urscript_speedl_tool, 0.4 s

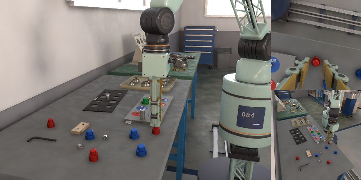R 71 355 839, 0 100 0, -22 0 -97, 39. Base. Camera 1218, 0 29 96, 100 1 0

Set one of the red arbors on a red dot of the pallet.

speedl(in_tool([0.001, -0.001, 0.035, 0.00, 0.00, 0.00]), a=5)
rq_move(199)
set_base([0.000, 0.000, 0.000])
